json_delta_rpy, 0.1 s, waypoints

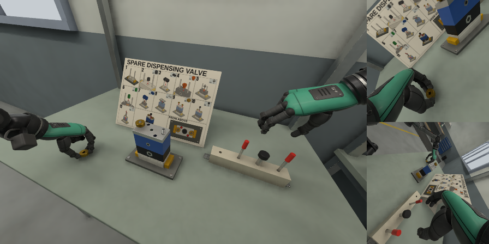R 377 -354 182, 25 -10 -96, 44 90 2, 64, tips 15 7 124, 23 86 125, 7 86 125, -10 40 66, -22 39 59. L 564 208 18, 1 1 -100, -69 72 0, 18, tips 14 -27 124, 25 -60 126, 6 -61 125, -10 -40 59, -21 -40 53. Base. Head -16 22. Camera 206 -25 375, 77 -25 -59, -26 -96 7

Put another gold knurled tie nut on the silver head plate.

{"right": {"position": {"x": 0.1, "y": 0.0, "z": 0.0}, "grip": 0.67, "thumb": {"thumb_x": -0.3, "thumb_y": -0.6, "thumb_z": 0.0}, "index": {"index_x": 0.0, "index_y": -0.2, "index_z": 0.0}, "middle": {"middle_x": 0.0, "middle_y": 0.6, "middle_z": -0.1}, "ring": {"ring_x": -0.4, "ring_y": 0.1, "ring_z": -0.2}, "little": {"little_x": 0.2, "little_y": 0.0, "little_z": 0.0}}, "left": {"position": {"x": -2.7, "y": -9.7, "z": 29.8}, "rotation": {"roll": -0.2, "pitch": 0.3, "yaw": -0.1}, "grip": 0.04, "thumb": {"thumb_x": 2.4, "thumb_y": -17.1, "thumb_z": -4.6}, "index": {"index_x": -2.0, "index_y": 10.0, "index_z": -3.7}, "middle": {"middle_x": 0.6, "middle_y": 4.7, "middle_z": -2.4}, "ring": {"ring_x": -0.1, "ring_y": -1.1, "ring_z": -1.8}, "little": {"little_x": 0.2, "little_y": -0.9, "little_z": -1.6}}, "base": {"forward": 0.2, "left": 0.2, "turn_left": 0.0}, "head": {"pan": 0.8, "tilt": 0.7}}
